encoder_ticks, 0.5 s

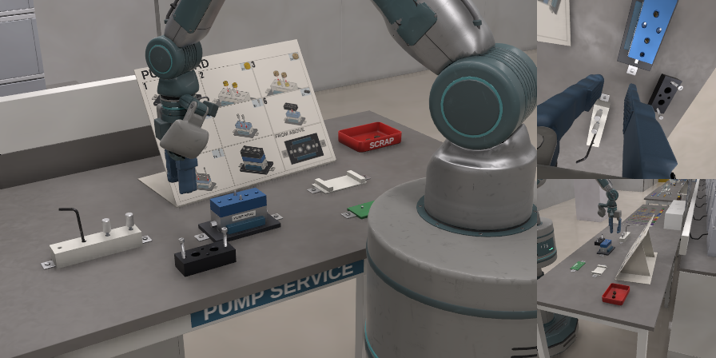R joints -41 40 104 -1 36 -60, 450 353 111, 1 -1 -100, -98 -20 0, 36. Torso joints 253. Base. Camera -852 577 675, 88 -26 -39, -29 -95 -3
1587,2509,3226,2031,2458,1364,36,253,0,0,2048

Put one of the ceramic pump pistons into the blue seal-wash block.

1521,2613,3041,2042,2535,1422,36,253,0,0,2048
